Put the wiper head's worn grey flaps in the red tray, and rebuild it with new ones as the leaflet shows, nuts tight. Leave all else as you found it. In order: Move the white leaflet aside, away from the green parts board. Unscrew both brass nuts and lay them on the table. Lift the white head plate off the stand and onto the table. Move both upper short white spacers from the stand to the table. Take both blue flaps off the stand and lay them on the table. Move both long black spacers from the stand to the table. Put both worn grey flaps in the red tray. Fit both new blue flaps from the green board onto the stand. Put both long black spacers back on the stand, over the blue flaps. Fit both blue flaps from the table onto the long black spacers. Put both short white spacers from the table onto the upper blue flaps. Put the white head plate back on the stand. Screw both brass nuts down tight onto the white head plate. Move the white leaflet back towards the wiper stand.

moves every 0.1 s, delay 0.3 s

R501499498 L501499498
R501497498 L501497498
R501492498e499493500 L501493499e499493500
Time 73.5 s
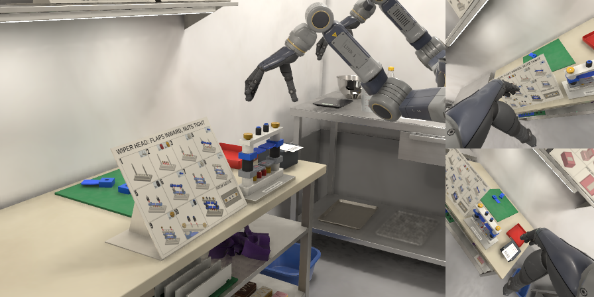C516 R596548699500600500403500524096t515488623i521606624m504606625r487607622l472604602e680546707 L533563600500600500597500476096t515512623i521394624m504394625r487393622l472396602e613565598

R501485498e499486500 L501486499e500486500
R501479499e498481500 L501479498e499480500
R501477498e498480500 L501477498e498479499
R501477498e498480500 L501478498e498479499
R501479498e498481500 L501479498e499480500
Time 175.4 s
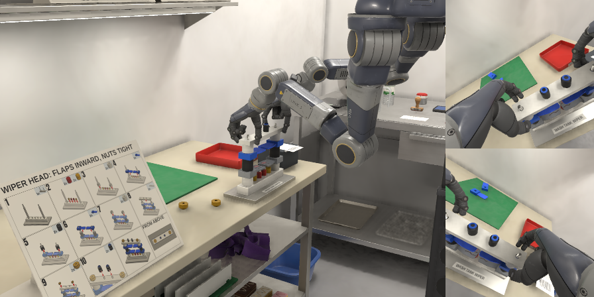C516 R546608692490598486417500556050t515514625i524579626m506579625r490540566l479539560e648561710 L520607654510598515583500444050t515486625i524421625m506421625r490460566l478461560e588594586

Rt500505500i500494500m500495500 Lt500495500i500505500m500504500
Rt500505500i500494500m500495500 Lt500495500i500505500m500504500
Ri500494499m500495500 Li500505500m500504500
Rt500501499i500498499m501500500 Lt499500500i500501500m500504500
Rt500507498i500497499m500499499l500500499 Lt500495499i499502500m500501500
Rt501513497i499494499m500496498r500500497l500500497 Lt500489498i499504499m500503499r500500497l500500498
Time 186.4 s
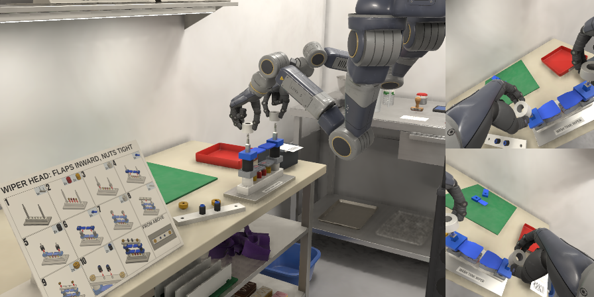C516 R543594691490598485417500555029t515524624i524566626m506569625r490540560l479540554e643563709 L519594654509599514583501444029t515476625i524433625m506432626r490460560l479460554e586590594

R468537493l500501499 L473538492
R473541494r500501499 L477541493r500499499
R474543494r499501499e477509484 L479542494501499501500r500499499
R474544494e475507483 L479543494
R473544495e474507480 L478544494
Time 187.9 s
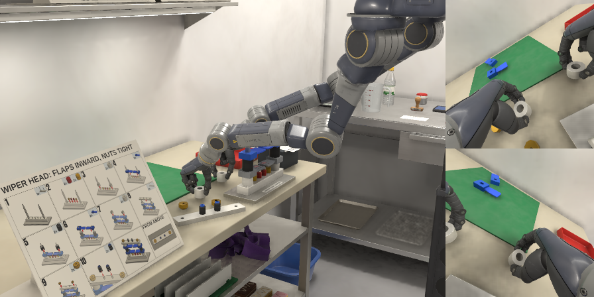C516 R499648683491598485417501555028t515524624i524566626m506568625r490542556l478542551e601570684 L482648646510598515583500445028t515476625i524433625m506432626r490457556l478458551e569589592

R502499500
L501499499
hold
R503500500 L502499499
hold
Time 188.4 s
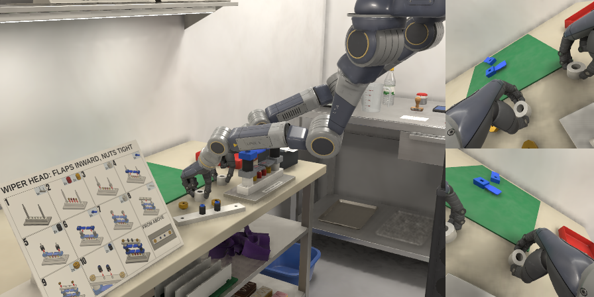C516 R500650684490598485417500555028t515524624i524566626m506568625r490542556l478542551e600570683 L482650646509598515583501445028t515476625i524433625m506432626r490457556l478458551e569589592

L502499500
hold
hold
Rt501511497i499493498m500495498r500501500 Lt501487497m500507498
R502499499t500505499i499497499m500498499 Lt500494499i499502499m500503499
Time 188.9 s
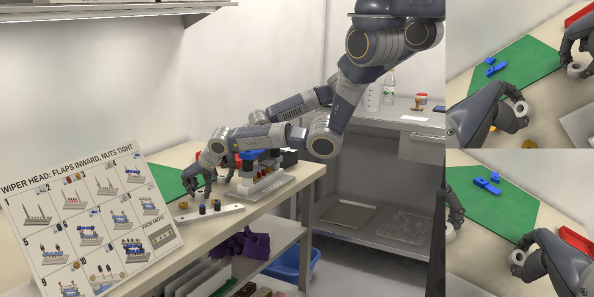C516 R500650684490598485417500555028t515524624i524566626m506568625r490542556l478542551e601570683 L483650646509598515583501445028t515476625i524433625m506432626r490457556l478458551e569589592

Rt500499500i500501500m500501500r500499500 Lt500501500i500499500m500499500
Rt500499500i500502500m500502500r500499500 Lt500502500i500498500m500498500
Rt500497500i500503500m500503500 Lt500503500i500497500m500497500
Rt500496500i500504500m500504500 Lt500504500i500496500m500496500
Rt500491500i500512500m500509500r500499502l500499501 Lt500508500i500491501m500491500r500501502l500501501
Rt500492500i500512500m500510500r500499506l501498505 Lt500509500i500490501m500490500r500502506l501502505
Rl500499503 Li500492500r500501504l500502504
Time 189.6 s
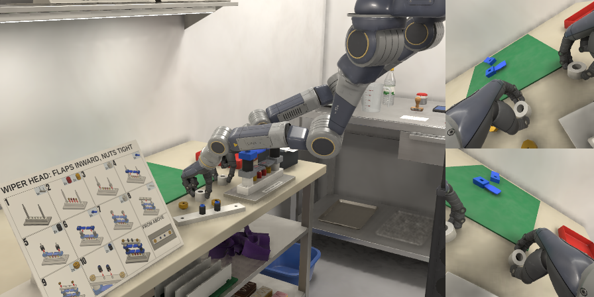C516 R500650684490598485417500555033t515522624i524568626m506570625r490542556l478542551e601570683 L483650646509598515583501445033t515478625i524431625m506430626r490457556l478458551e569589592

Rl501499505 Lt500503500r500502504l501502504
Ri499501500r500500502l501499504 Lr500501505l500501504
Rr500500502l501499504 Li500499500
Rr500500502 Lr500499503
Rr500500502 Lr500500502l501500502
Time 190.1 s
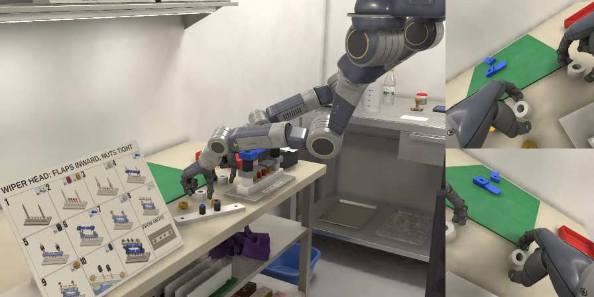C516 R500650684490598485417500555053t515513624i524581626m506581625r490541562l478540555e601571683 L482650646509598515583501445053t515488625i524420625m506419626r490459560l478460555e569589592

Rr500500502l500500501
R501497500 L501497499
R502494500 L501494499
R504481500 L503482500
R507465500e511493520 L506468501
R515456501 L515462503
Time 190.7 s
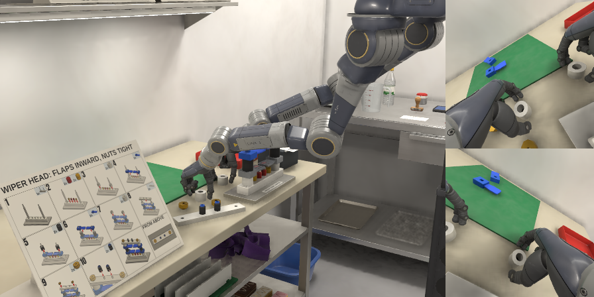C516 R500649684490598485417500555054t515512624i523581626m506581625r490541565l479539560e601570683 L482649646509598515583501445054t515488625i524419625m506419626r490460566l479461560e569589592

R525455503 L524462504
R529455504 L529463505500500499500e517502501
R529457504 L530464505
R529457504e524491520 L529465505
R529457504e523489519 L529465505
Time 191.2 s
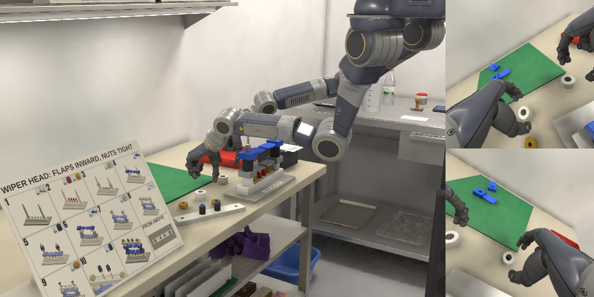C516 R506632685490598486417500556054t515512624i523581626m506581625r490541566l479539560e610569694 L488634647509598515583501445054t515488625i524419625m506419626r490460566l479461560e575591591

R529458504499500499500e523489516 L529465506
R531459504e523490514 L530465506501500499500
R536463505e527492513 L530464505
R541470506e533494511 L529464505
R542485506499500500500e537500506 L526475505
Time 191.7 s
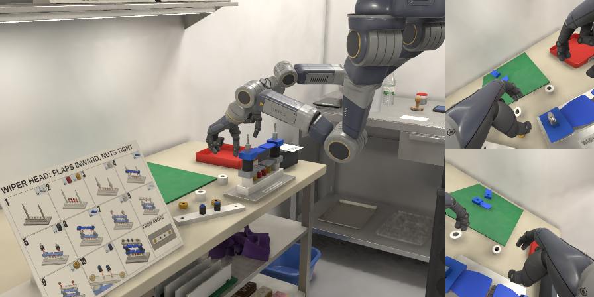C516 R522608688490598485417500556054t515512624i523581626m506581625r490541566l479539560e625565704 L504614651509598515583501445054t515488625i524419625m506419626r490460566l479461560e583592590

R539501506 L522491504
R527518503 L514510502500501499500
R511531500 L505525500
R502537498 L500533498
R499536498e506512490 L499532498
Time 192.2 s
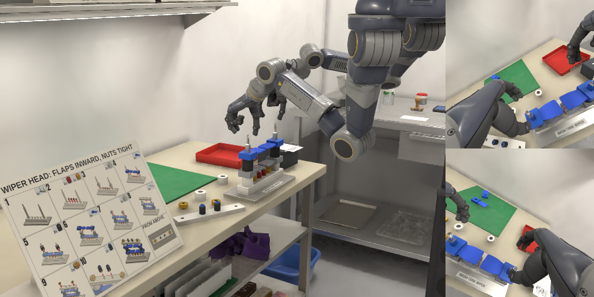C516 R543597692489598485417499556054t515512624i523581626m506581625r490541566l479539560e644564708 L519600654510598516584501445054t515488625i524419625m506419626r490460566l479461560e587592591

R500531499e504509492 L500527498
R502525499e503508493 L501522499
R502515499 L501513499
R501505499
hold
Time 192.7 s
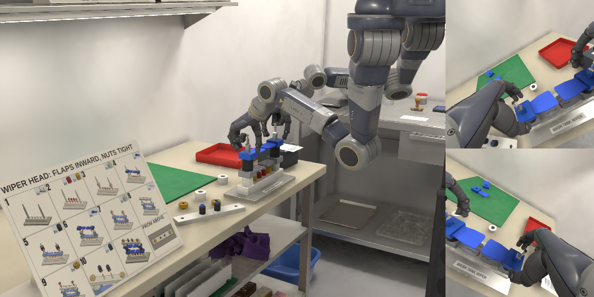C516 R545615692490598484417500556054t515512624i523581626m506581625r490541566l479539560e650572702 L520615654511598516583500444054t515488625i524419625m506419626r490460566l479461560e589595582

L500500498
hold
hold
R500499498 L501499499
R499499498
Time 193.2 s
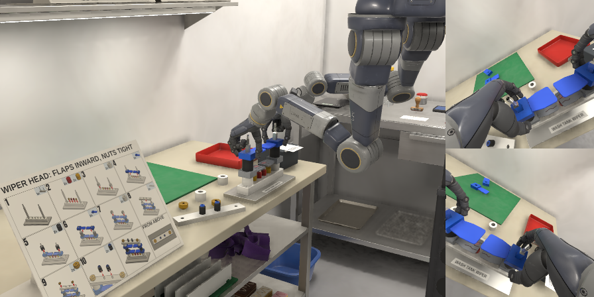C516 R546619692490598484417500556054t515512624i523581626m506581625r490541566l479539560e651574701 L520619654511598516583500444054t515488625i524419625m506419626r490460566l479461560e589596580

R499499498
hold
hold
Rt500505501i500495500m500496501 Lt500495500i500505500m500506500
hold
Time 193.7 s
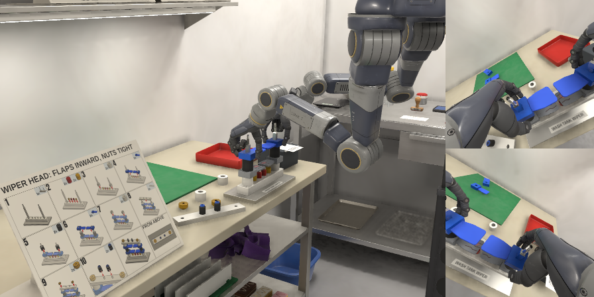C516 R545619692490598484417500556054t515512624i523581626m506581625r490541566l479539560e650574701 L520619654511598516583500444054t515488625i524419625m506419626r490460566l479461560e589596580

Rt500505500i500495500m500495500 Li500505500m500506500
Rt500504500i500495500m500495500 Lt500496500i500505500m500506500
Rt500505500i500494500m500494500 Lt500496500i500505500m500506500
Rt500500499 Lt500496500i500505500m500501499
Rt500502499i500498499m500499499 Lt500497499i500501499m500503498
Rt500508498i500497499m500498498r500500499l500500499 Lt500491498i499503499m500505498r500499498l500499498
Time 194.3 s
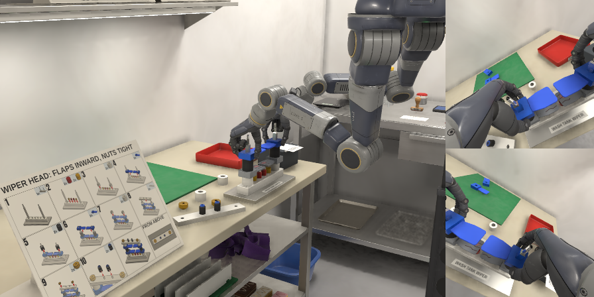C516 R545619692490598484417500556043t515518625i523575626m506575625r490541566l479539560e650574701 L520619654510598516583500444042t515483625i524425626m506426626r490460566l479461560e589596580

Rt501515498i499494499m500495498r500500497l501500497 Lt501486497i499506499m500508498r500500497l500500497
Rt501516498i499493499m500494499 Lt501486497i499507499
R501494499i499492499m500493499r500500497 L500493499t501486498i499508499m499509498r500500497l501500497
R500478499r500500497l501500497 L500476499t501487498r500500497
R500464498i499491498 L501460499l501499498
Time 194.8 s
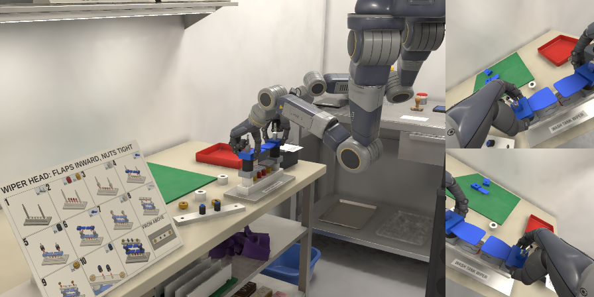C516 R545619692490598484417500556040t515520624i524574625m506574625r490541564l479539558e650574701 L520619654511598516583500444039t515480624i524426625m507426625r491460564l479461558e589596580

R501458498m500493498r500500497e492483514 L501455498r499500497l500500498
R500459500500499500500t501514497r500501497l500500498e491480515 L498457499
R495461502500498500500e487480514 L488464505r500500497l500500498
R487470505500496500500i500493499r500501498l500500498e483481511 L476475511
R473489512500492500500e478485508 L465492516
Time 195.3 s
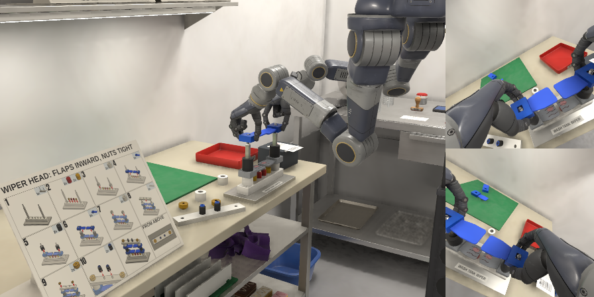C516 R545604692489598484417500556039t515520625i523573625m506573625r490540560l479539555e649569705 L520602654510598516583500445038t515481624i523427625m506427625r490460560l479460554e588593587

R465508517500489500500r500501498l500501499e475490504 L458508520t501486497r500499499l500499499
R465521517500488500500e477497499 L459520519
R469528515500489501500e478501496 L462526518
R474533513500490501500r499501499l500501499e478504494 L465530516r499499499l500499499
R476535512501490501500e476505492 L467532515
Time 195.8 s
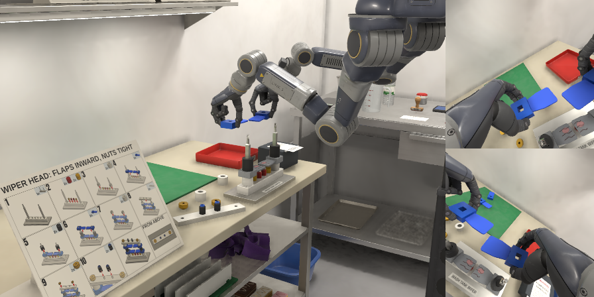C516 R533597698493598483410501544039t515520624i524573625m506573625r490542557l479540552e639560710 L503597663511598515583499444038t515481624i523427625m506428625r491460558l479460552e578584603

R476536512501489501500 L467533516
R476537512501488501500 L468534515t500486498r500498499
R480536510501490501500 L472535513
R486531507500493500500 L479530510
R494517503 L491516504
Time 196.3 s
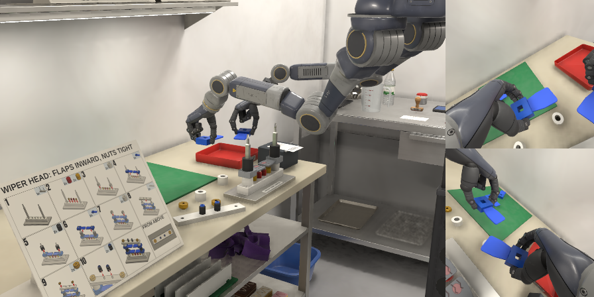C516 R518616706496598481403501524039t515520624i524573625m506573625r490543556l478541551e626561707 L484614673511598515583499444038t515481624i523427625m506428625r490459557l478459551e565576607

hold
R503499498501500501500
hold
R501499499
hold
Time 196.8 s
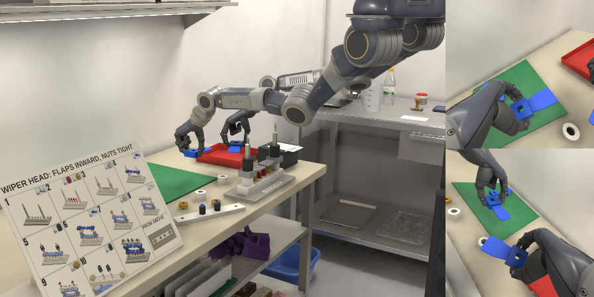C516 R512626709498598481401501515039t515520624i524573625m506573625r490543556l478541551e616563701 L476624676511598516583500444038t515481624i523427625m506428625r490457556l478458551e556571607

hold
L499499498
R501499498 L500499498
hold
hold
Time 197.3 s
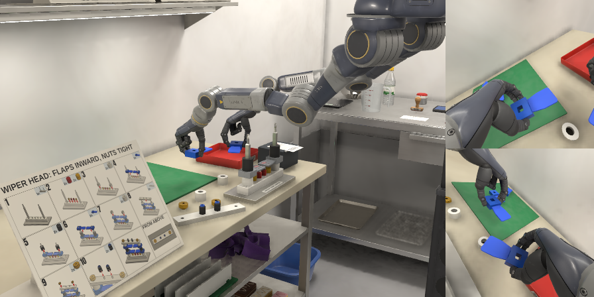C516 R512626709498598481401500515039t515520624i524573625m506573625r490543556l478541551e616564701 L476624677511598516583500444038t515481624i523427625m506428625r490457556l478458551e556571607

hold
R501500499 L501500498
R501504499t502514497l500501500e497503500 L501505498e498502502
R501512498e497511500 L501513498e498510502
R501519499e497519499 L501519499e497517501
R501524499e496523497 L501524499e496519500
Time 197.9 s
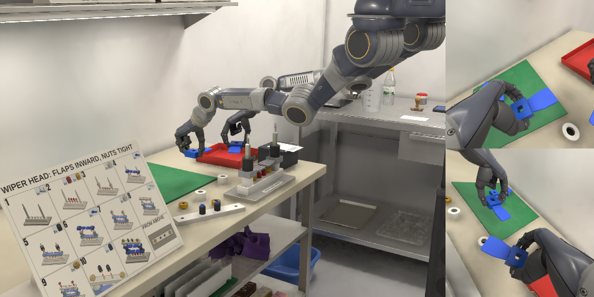C516 R512626709497598481401500515039t515520624i524573625m506573625r490543556l478541551e615564701 L476624677511598516583500444038t515481624i523427625m506428625r490457556l478458551e555571607

R500524498e496522497 L501524499e496519499
R500521498e497520498 L501521498e497519500
R501519498e498520499 L501519498e498519500
R502519499e498520499 L501519498e497519500
R502516499e498519500 L501516498e498518501
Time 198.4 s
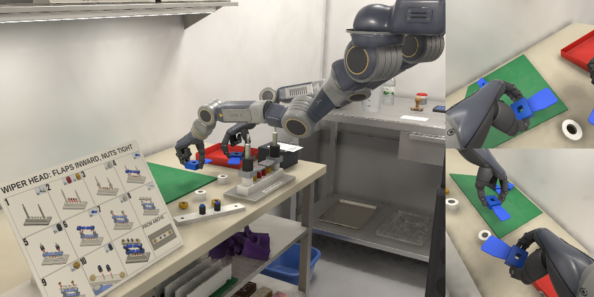C516 R512638709497598481401500515039t516520624i524573625m506573625r490543556l478542551e615574700 L476636677511598516583500444038t515481624i523427625m506428625r490457556l478458551e555580608

R501509499e499514501 L501509499e499515501
hold
hold
hold
hold
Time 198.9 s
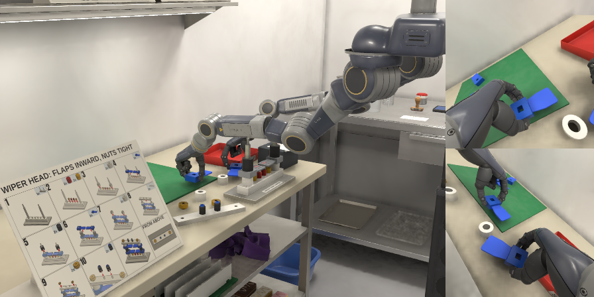C516 R512647709497598481401500515039t516520624i524573625m506573625r490543556l478542551e615584701 L476646676510598516583500445038t515481624i523427625m506428625r490457556l478458551e556591608

hold
R501503499 L501504498
R502507499500501500500 L501507498
R502509498 L502509498
R502508498 L502508499
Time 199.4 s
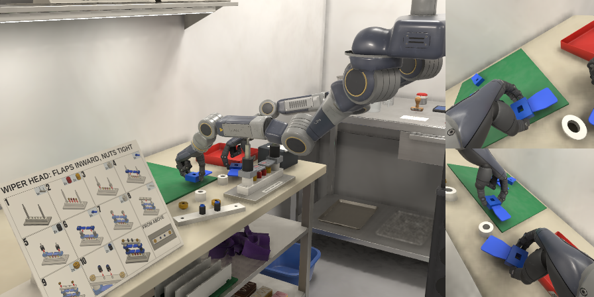C516 R512647709497598481401500515039t516520624i524573625m506573625r490543556l478542551e615584701 L476645676510598516583500445038t515481624i523427625m506428625r490457556l478458551e556591608

R502504498 L502504499
hold
Lt501485497m500506499
hold
Rt500511498i499494499m500496499 Lt501489498i500505499m500505499
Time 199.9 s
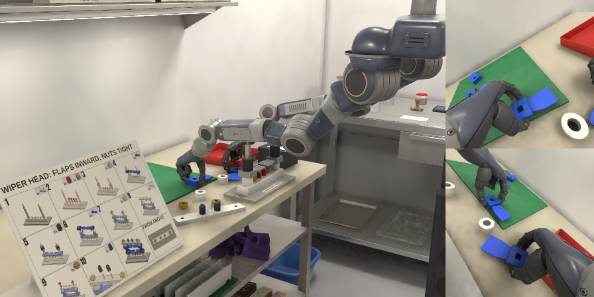C516 R513651709497598481401500516039t516520624i524573625m506573625r490543556l478542551e615586700 L476649677510598516583500445038t515481624i523428625m506428625r490457556l478458551e555592607

Rt500504500i500498500m500498500 Lt500496500i500502500m500502500
Rt500499500i500501500m500501500 Lt500501500i500499500m500499500
Rt500498500i500502500m500502500 Lt500502500i500498500m500498500
Rt500497500i500504500m500504500 Lt500503500i500496500m500496500
Rt500496500i500504500m500505500 Lt500504500i500496500m500495500
Rt500496500i500505500m500507501r500498504l501498503 Lt500504500i500495500m500492500r500502504l500500503
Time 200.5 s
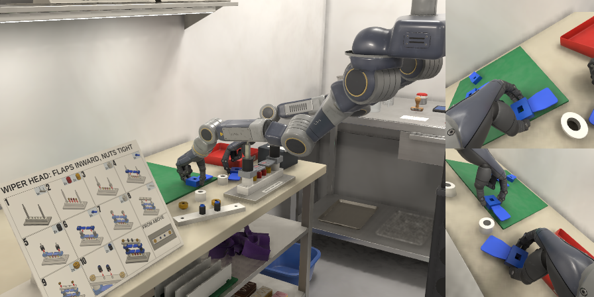C516 R513651709497598481401500516042t516518625i524574626m506574625r490543556l478542551e615586700 L476649676510598516583500445041t514483625i523427625m506427625r490457556l478458551e555592607

Rm500506501r500499504l500499503 Lt500502500m500491501r500501504l500501503
Rt499499500m500506501r500498507l500499504 Lm500492501r500502507l501502506
Li500499500m500493501l500501503
Rr500500504l501498504 Lr500500504l500500503
Rr500500502 Lm501496501r500500502l500500502
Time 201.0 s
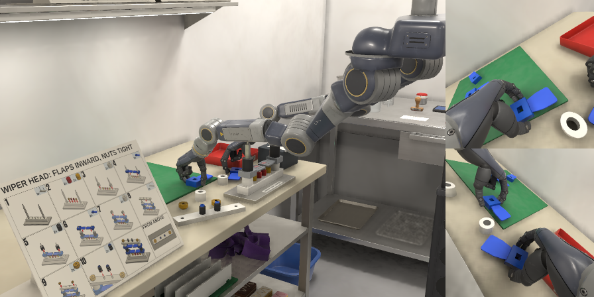C516 R513651709497598481401500516052t516513624i524580626m507580625r490541559l478541554e615586700 L476649676510598516583500444051t514487625i524421625m506421625r490459559l478459554e555592607

R500499499r500500502l501499503 Lr500500502
R500497499r500500502 L500497499
R501492499 L501492498r500500502l500500501
R505478501500501500500m500498500 L504477497m500501500
R511465502499502500500m500497500 L509462495501500499500m499503500
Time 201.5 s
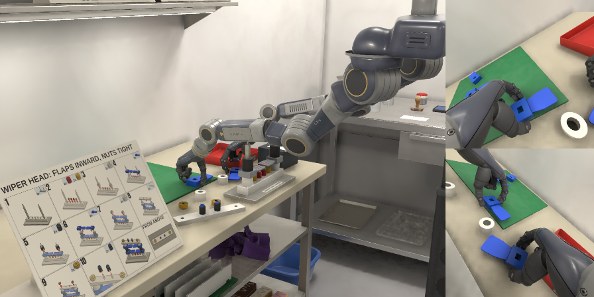C516 R513651709497598481401500516054t515513625i524580626m507583625r490540565l478539558e615586700 L476649676510598516583500445053t514487625i524420625m507417625r490459565l478460558e555592607

R522462507498505501500l500500501e525490517 L517456490502500499500m499504499l501501501
R532465510497508501500 L524457486502500498500
R535466510497509501500 L526458485502500498500t501500500
R534466507496509500500 L526459485503500498500e516503503
R532465501496509500500 L526460485503500497500e514500505
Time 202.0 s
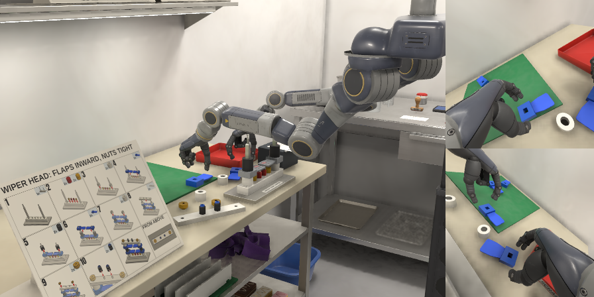C516 R519637712495598480402500522053t515513625i524580626m507581626r490541566l478539559e623583706 L481633674511598518583501445053t514487625i524420625m506419625r490459566l479461559e561594608

R530463495497508501500 L526460484502500497500
R526463486497507501500 L526459484502500498500
R521463478497507500500e517491505 L528460484502501498500
R516464471497508501500e511490505 L531465481502501497500
R513465467497509501500 L535472479502500497500
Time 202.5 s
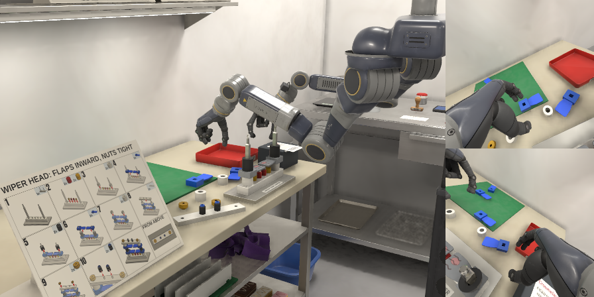C516 R537617713489596475407499538053t515513625i524580626m507581626r490541566l478539560e643581711 L496610666514596523584501445052t515487625i524420625m506419625r490459567l479461560e571597609

R511469464497510501500 L538483478503500497500
R508477465497509501500 L538496478
R505500475498505501500 L526514484501500498500
R502523488 L513529492e516517479
R500534495499500500500 L504537497e513516478
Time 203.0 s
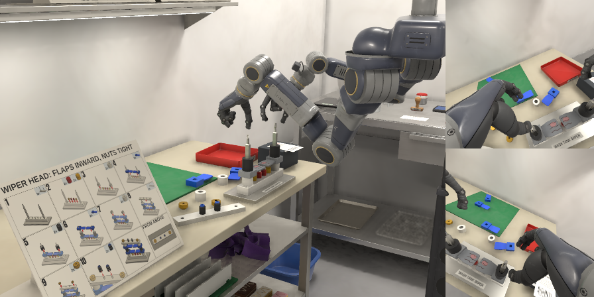C516 R545599697482595473415499553053t515513625i524580626m507581626r490541566l478539560e650577712 L515596657517594528583501445052t515487625i524420625m506419625r490459567l479461560e578600609

R500536498 L501538499e510516477
R500534499 L500537499e508515477
R500531499 L500534498e506512478
R501527498 L500528498e505509482
R501521498 L501522498e504507487
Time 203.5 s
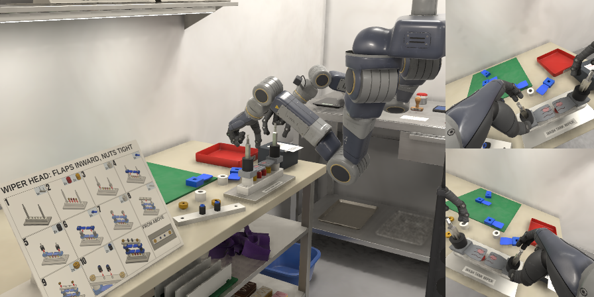C516 R546613692481594471417500556053t515513625i524580626m507581626r490541566l478539560e652585708 L520613654519594528583500445052t515487625i524420625m506419625r490459567l479461560e587610597

R500511498 L501512498
R500503499 L500504499
L500500499
hold
hold
